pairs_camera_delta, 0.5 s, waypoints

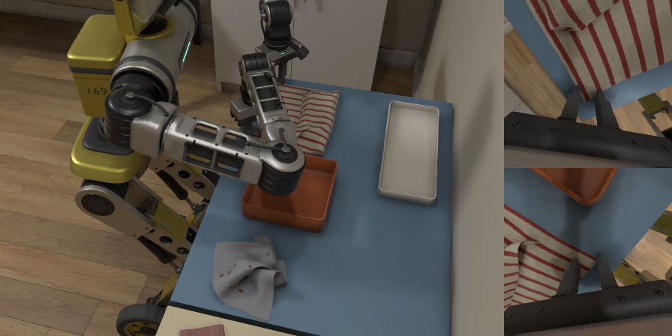R 9 -79 1349, 1 68 73, -88 36 -32, 28. L 67 -238 1498, 1 69 72, -83 41 -38, 25. Base. Camera 939, -1 -69 -73

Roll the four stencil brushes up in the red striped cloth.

R: position x=+6 y=+0 z=+4 rotation rx=-0.2 ry=+0.1 rz=+0.0 grip=-19 | L: position x=+2 y=+4 z=+1 rotation rx=+0.1 ry=+0.0 rz=-0.1 grip=-17 | base forward=+0 left=+0 turn_left=+0.0
